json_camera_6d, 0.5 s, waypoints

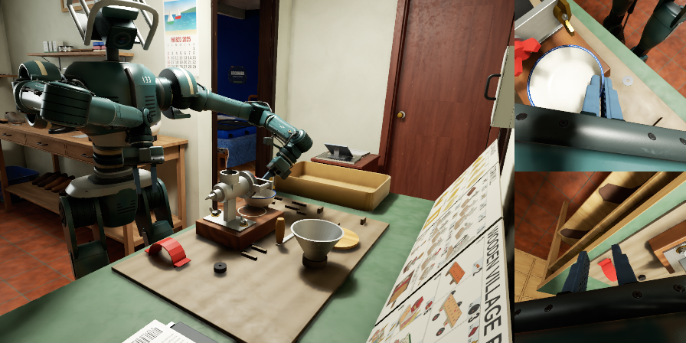R -319 52 991, 13 99 -6, 90 -9 42, 33. L 2 54 1118, -68 73 -3, -8 -3 100, 4. Base. Camera 450, 3 -96 -27
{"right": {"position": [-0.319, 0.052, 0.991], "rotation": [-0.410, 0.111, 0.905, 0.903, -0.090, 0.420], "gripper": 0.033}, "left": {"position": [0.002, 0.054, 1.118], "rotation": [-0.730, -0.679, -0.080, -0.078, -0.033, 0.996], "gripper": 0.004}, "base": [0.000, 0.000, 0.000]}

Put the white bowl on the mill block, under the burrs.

{"right": {"position": [-0.319, 0.052, 0.991], "rotation": [-0.410, 0.111, 0.905, 0.903, -0.089, 0.420], "gripper": 0.033}, "left": {"position": [-0.009, 0.064, 1.092], "rotation": [-0.732, -0.677, -0.081, -0.082, -0.030, 0.996], "gripper": 0.000}, "base": [0.000, 0.000, 0.000]}
